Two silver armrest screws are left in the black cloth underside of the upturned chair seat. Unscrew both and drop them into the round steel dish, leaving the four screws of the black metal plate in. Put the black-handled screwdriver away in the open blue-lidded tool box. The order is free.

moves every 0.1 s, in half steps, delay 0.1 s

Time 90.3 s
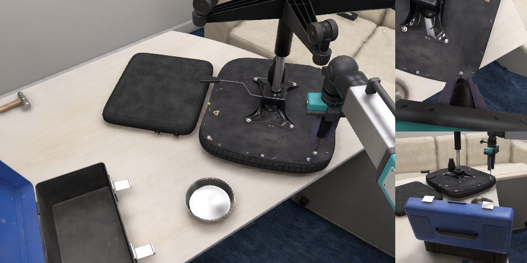C550 R585732436500600500600500491032e589661412

R500496500500564500500
R500498500500586500500
R500500502500592500500
R500500500500592500500
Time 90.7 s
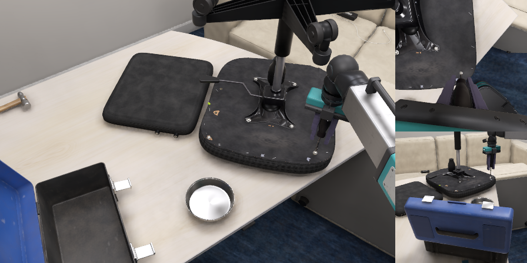C550 R585732437500600500585500448032e589661412

R500500500500592500500
R500500500500592500500
R500500500500592500500
R500500500500592500500
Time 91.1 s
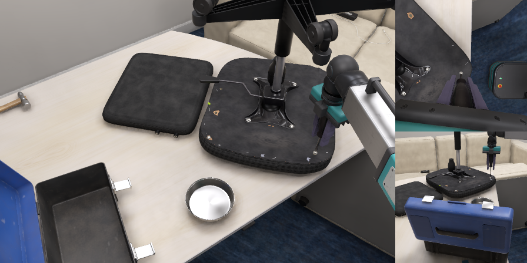C550 R585732437500600500542500409032e589661412

R500500500500592500500
R500500502500592500500
R500500502500592500500
R500500500498592500500
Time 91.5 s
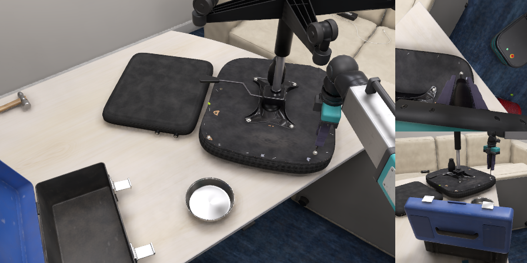C550 R585732437500600500468500405032e589661412

R500498500500592502500
R500498500500592500500
R500500500500592500500
R500500500500592500500
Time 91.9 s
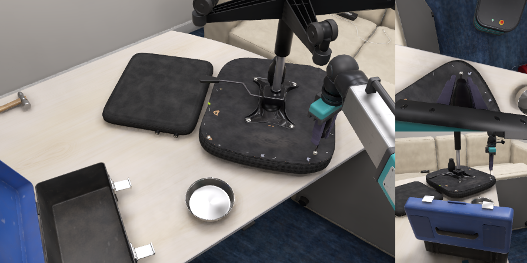C550 R585732437500600500416500446032e589661412

R500500500500592500500
R500498500500592500500
R500502500500568502500
R500504500500532502500
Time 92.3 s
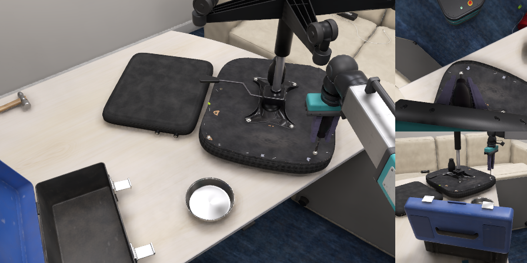C550 R585732437500600500400500508032e589661412

R500504500
R500504500
hold
hold
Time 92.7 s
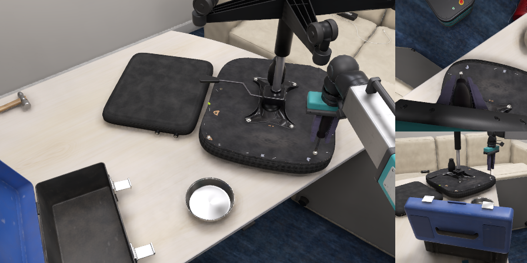C550 R585732437500600500401500516032e590661412

hold
R500504500500462500500
R500506500500424500500
R500506500500408500500
